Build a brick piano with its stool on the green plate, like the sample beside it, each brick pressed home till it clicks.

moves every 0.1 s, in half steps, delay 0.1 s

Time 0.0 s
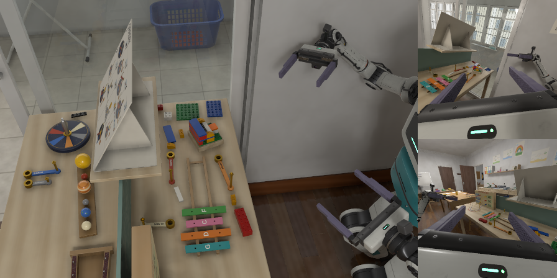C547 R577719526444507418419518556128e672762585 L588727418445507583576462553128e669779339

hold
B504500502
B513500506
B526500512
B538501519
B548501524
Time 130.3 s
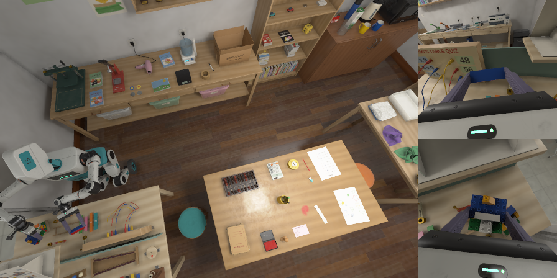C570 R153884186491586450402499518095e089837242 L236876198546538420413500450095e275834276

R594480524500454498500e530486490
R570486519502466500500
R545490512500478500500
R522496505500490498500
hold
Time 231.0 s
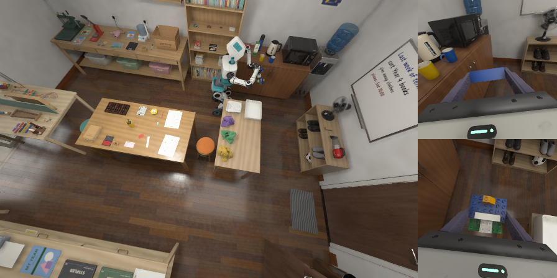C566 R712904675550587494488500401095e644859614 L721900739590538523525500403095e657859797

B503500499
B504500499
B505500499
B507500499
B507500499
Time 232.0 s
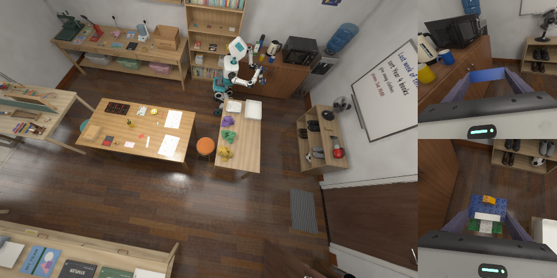C566 R719904674550587494487500401095e650859613 L729900738590538522524500403095e665859796

B510500498
B510500498
B511500498
B511500498
B510500498
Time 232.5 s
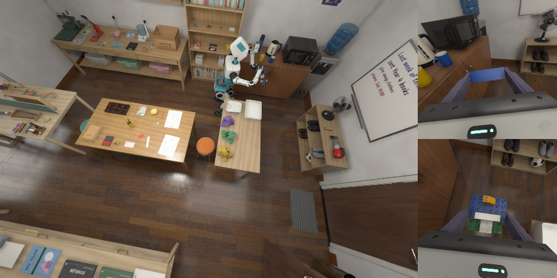C566 R724904673550587493486500401095e655859613 L735900737590538522524500403095e671859796

B510500498
B510500498
B509500498
B508500498
B508500498
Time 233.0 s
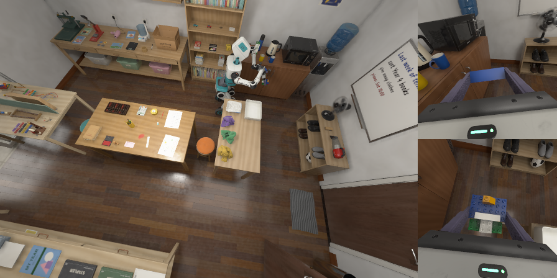C566 R728904672549587493486500401095e659859613 L740900736590538521523500403095e676859795

B507500499
B506500499
B505500499
B505500499
B504500499
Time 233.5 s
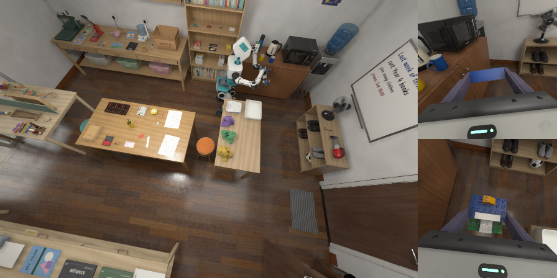C566 R732904672549587493485500401095e662859612 L743900735590538521522500403095e681859795

hold
B501500500
B503500500
B511500498
B523499495
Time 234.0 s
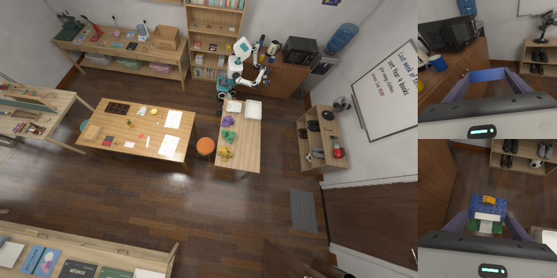C566 R734904671550586492485500401095e664859612 L745900735590538520522500402095e683859794

B536499493
B546500491
B554500490
B560500489
B563499488
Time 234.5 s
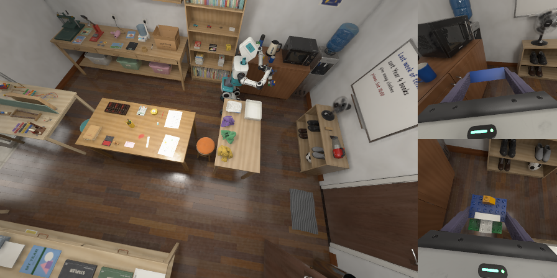C566 R755904667549586491482500402095e680859610 L768900730591538518519500402095e704859792

B564499488
B562499488
B557499489
B551500490
B542500492
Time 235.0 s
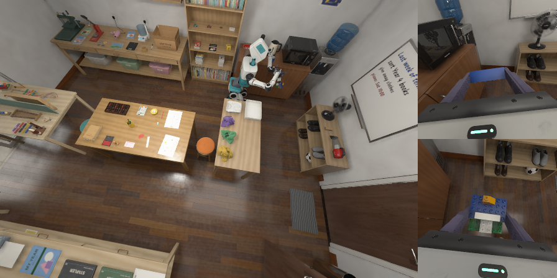C566 R788904658549587489477500403095e714859604 L805900720592538513514500401095e747859785

B532500494
B521500496
B509500498
B506500499
B515500498
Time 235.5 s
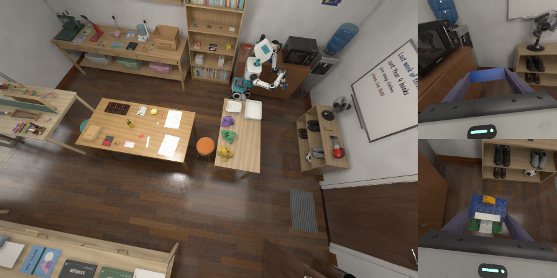C566 R798904655549587488476500403095e723859603 L815900717592538512513500401095e759859782

B528500495
B540500493
B550499492
B558499491
B562499489
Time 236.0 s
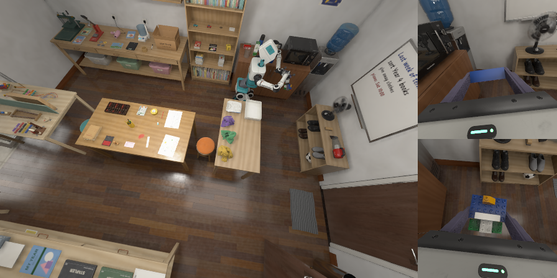C566 R819904649548586487473500404095e742859598 L838900711592538510510500401095e783859778

B564500489
B563500489
B561499490
B555499491
B548500492
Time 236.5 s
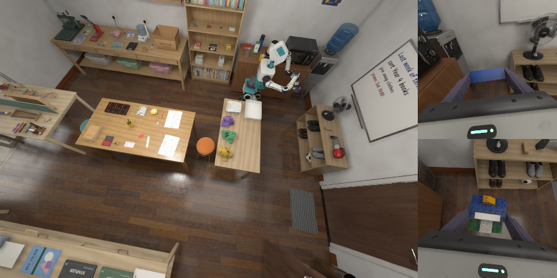C566 R850904639547587485469500405095e771859592 L871900700592538506506500400095e819859769

B539500493
B528500495
B515500497
hold
hold
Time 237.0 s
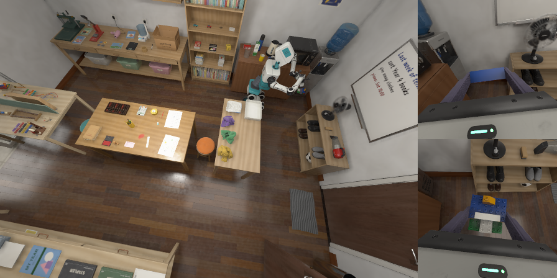C566 R861904635547587484468500405095e782859589 L884900695592538504505500400095e833859765

hold
hold
hold
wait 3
B502500499
B504500498
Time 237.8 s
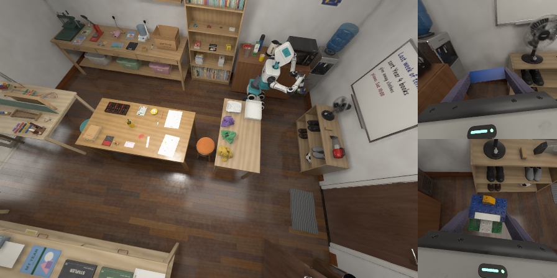C566 R861904635547587484468500405095e782859589 L884900695592538504505500400095e833859765

B506500498
B507500498
B508500497
B508500496
B509500496
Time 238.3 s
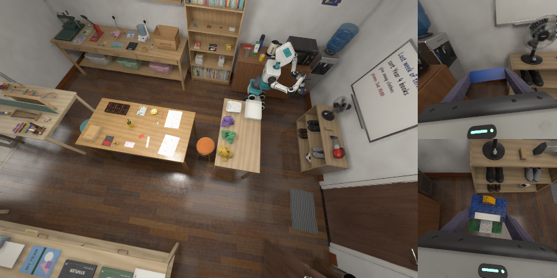C566 R864904633547587484467500406095e784859588 L887900694592538504504500400095e836859764

B510500496
B510500496
B510500496
B510500496
B510500496
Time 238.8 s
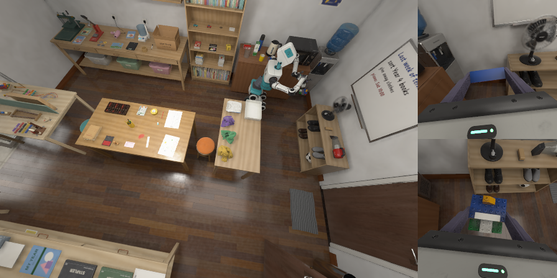C566 R868904630547587483466500406095e788859586 L892900690593538502502500400095e843859761

B509500496
B509500497
B508500497
B507500497
B505500498
